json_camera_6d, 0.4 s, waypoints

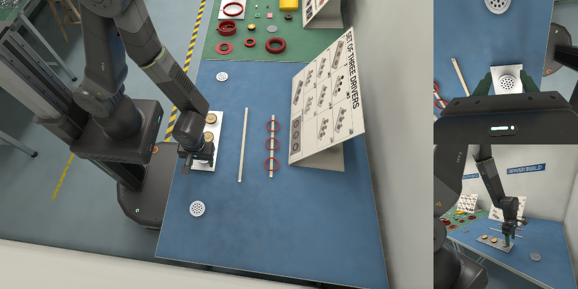R -55 64 856, 10 47 88, -99 -8 15, 62. Base. Camera 840, -9 -47 -88
{"arm": {"position": [-0.055, 0.064, 0.856], "rotation": [-0.136, 0.879, -0.456, -0.986, -0.076, 0.148], "gripper": 0.062}, "base": [0.000, 0.000, 0.000]}

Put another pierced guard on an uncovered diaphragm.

{"arm": {"position": [-0.072, 0.197, 0.804], "rotation": [-0.136, 0.878, -0.458, -0.986, -0.076, 0.147], "gripper": 0.062}, "base": [0.000, 0.000, 0.000]}
